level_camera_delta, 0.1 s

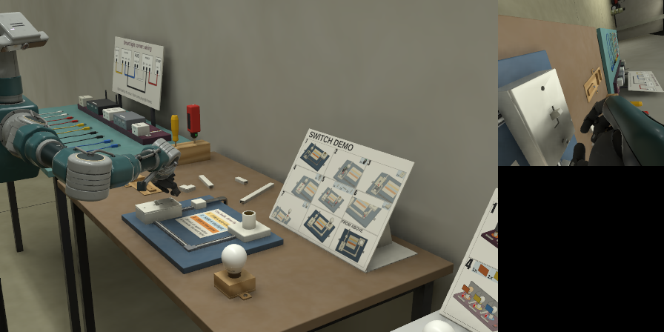R -241 628 1684, 41 82 41, -71 0 70, 7, tips 17 32 106, 18 63 108, 6 44 67, -10 42 59, -22 41 54. Base. Camera 688, 0 31 95, 100 1 0

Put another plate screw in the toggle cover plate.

R484494532498499502501t500500500i500500500m500500506r500499502l501499503
